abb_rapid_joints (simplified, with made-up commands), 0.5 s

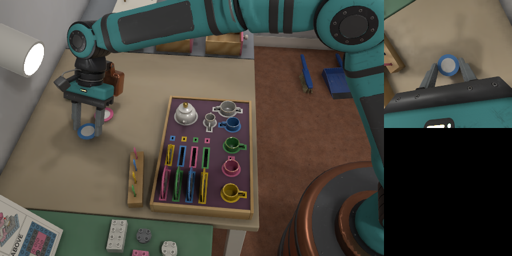R joints 10 26 87 30 68 80, 898 -40 37, 10 46 -88, 98 -21 0, 51. Camera 560 504 731, 8 -64 -77, -99 -12 0
MoveAbsJ [9.9,26.1,87.1,30.4,68.3,80.0], v10, fine, tool0;
g_MoveTo 50.8;

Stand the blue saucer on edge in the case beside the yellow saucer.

MoveAbsJ [5.5,16.4,95.5,12.1,71.5,68.3], v300, fine, tool0;
g_MoveTo 45.0;
